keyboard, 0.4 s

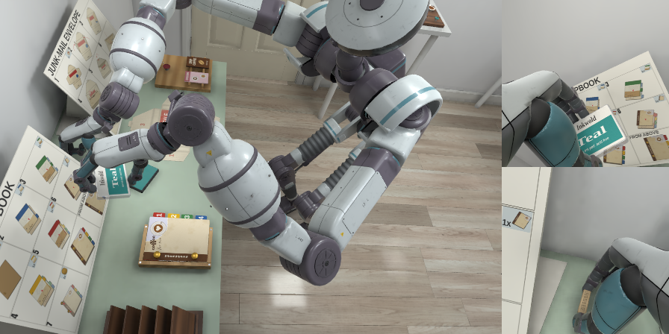R -379 948 627, -3 93 -37, -100 0 8, 18, tips 21 30 153, 23 85 155, 9 53 85. L -202 687 423, -25 96 -8, 91 27 32, 63, tips 21 -15 153, 30 -97 155, 6 -98 154. Base. Camera 1773, 12 81 58, 99 -15 0

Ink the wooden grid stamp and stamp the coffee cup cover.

R> d1 r7 w1 x15 middle 0 0 -4 L> x15
